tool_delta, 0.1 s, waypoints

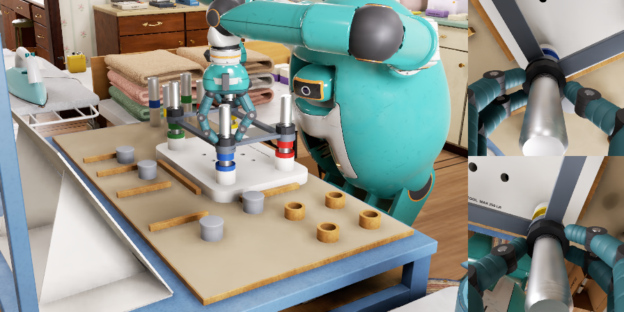R -10 375 1406, 0 100 0, -78 0 63, 33, tips 0 -25 145, 12 25 146, -12 25 146. L -16 374 1121, 0 100 0, 100 0 1, 32, tips 0 25 145, 12 -26 146, -12 -23 146. Base. Camera 516, 0 35 94, 100 0 0

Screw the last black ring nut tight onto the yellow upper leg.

R499499499500500500486t500501500i500499500m500499500 L503501500500500501486t500499500i500501500m500500500 B500500500
